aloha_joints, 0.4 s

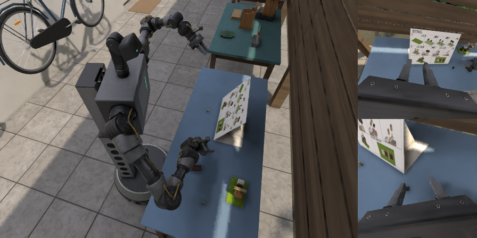R joints 42 41 -70 121 -30 -55 -96, 513 -121 83, 64 39 -67, 51 -86 -1, 61. L joints 112 91 -88 125 -55 5 -78, 493 433 390, 72 -38 -57, -47 -88 0, 30. Torso joints 735. Base. Camera 343 -764 1170, -2 62 -79, 100 3 0
[1.954, 1.597, -1.544, 2.179, -0.957, 0.081, -1.360, 0.27, 0.737, 0.719, -1.214, 2.112, -0.524, -0.953, -1.678, 0.55, 0.735, 0.000, 0.000, 0.000]

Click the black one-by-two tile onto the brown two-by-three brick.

[1.954, 1.595, -1.544, 2.180, -0.957, 0.079, -1.359, 0.27, 0.689, 0.554, -1.406, 2.073, -0.082, -1.211, -1.914, 0.52, 0.735, 0.000, 0.000, 0.000]
